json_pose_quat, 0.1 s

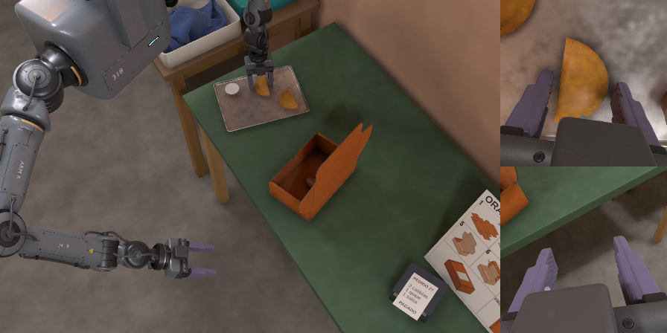R 458 -234 189, 63 60 -50, 69 -72 0, 60. L 117 448 21, 12 -12 -98, -69 -72 0, 62. Base. Camera 980 -588 1618, -36 39 -85, 80 60 -7
{"right": {"position": [0.458, -0.234, 0.189], "rotation": [0.187, -0.802, -0.324, -0.465], "gripper": 0.060}, "left": {"position": [0.117, 0.448, 0.021], "rotation": [0.034, 0.924, -0.371, 0.081], "gripper": 0.062}, "base": [0.000, 0.000, 0.000]}

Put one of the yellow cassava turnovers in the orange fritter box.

{"right": {"position": [0.457, -0.234, 0.189], "rotation": [0.186, -0.802, -0.324, -0.465]}, "left": {"position": [0.118, 0.448, 0.019], "gripper": 0.061}}
